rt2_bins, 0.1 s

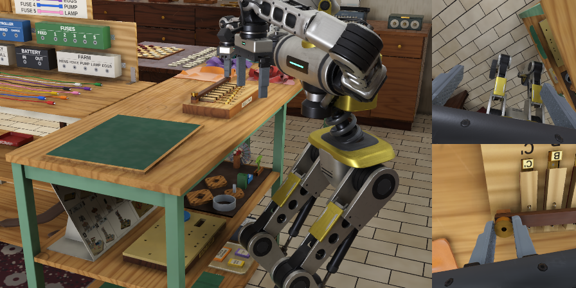R -10 -757 845, 0 0 -100, 61 79 0, 24. L 333 161 1040, 0 0 -100, 0 -100 0, 110. Base. Camera 905 1311 1371, -36 -86 -35, -92 38 1

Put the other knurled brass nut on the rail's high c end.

0 128 128 128 128 128 128 255 128 128 128 128 128 128 0 128 128 128
